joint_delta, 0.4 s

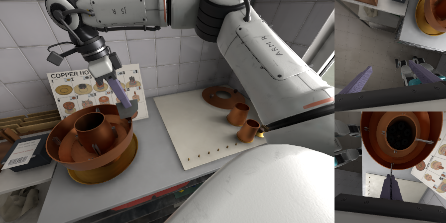R joints 120 20 -112 75 -65 101 157, 501 -173 1106, -8 -23 -97, 95 -32 0, 2. L joints -12 125 34 121 -52 87 -136, 331 290 1129, 0 0 -100, 0 -100 0, 128. Torso joints 389. Base. Head -40 40. Camera 136 -54 1368, 59 -49 -64, -64 -77 0

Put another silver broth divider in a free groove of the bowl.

R469425505398504506503498 L500499500500501500500500 B500500500
